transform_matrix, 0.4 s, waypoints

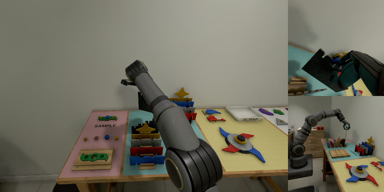R 563 102 201, 6 -6 -100, 81 -57 8, 0, tips 14 33 90, 16 46 92, 5 37 54. Base. Camera 30 155 529, 87 -4 -50, -4 -100 0
matrix: 0.577 0.815 0.058 0.563 0.817 -0.574 -0.058 0.102 -0.014 0.081 -0.997 0.201; gripper: 0.000; thumb: 0.014 0.033 0.090; index: 0.016 0.046 0.092; middle: 0.005 0.037 0.054
base: 0.000 0.000 0.000

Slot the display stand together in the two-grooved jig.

matrix: 0.827 0.562 0.018 0.518 0.561 -0.823 -0.093 0.028 -0.037 0.087 -0.996 0.193; thumb: 0.017 0.049 0.080; index: 0.019 0.031 0.081; middle: 0.005 0.037 0.053
